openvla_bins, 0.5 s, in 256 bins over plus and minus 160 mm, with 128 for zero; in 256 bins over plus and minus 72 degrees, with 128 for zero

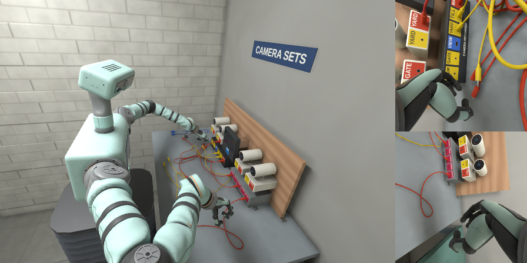R 99 319 648, 26 96 10, 77 -27 58, 11, tips 14 22 91, 15 56 92, 6 36 62. L 38 69 1402, 8 55 83, -96 -17 20, 12, tips 14 -22 90, 15 -57 91, 5 -37 62. Base. Camera 779, 5 -87 -48

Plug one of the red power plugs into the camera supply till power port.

128 128 128 128 128 128 37 128 128 128 128 128 128 128 128 128 135 134 134 128 128 128 39 128 128 128 128 128 128 128 128 128 128 128 128
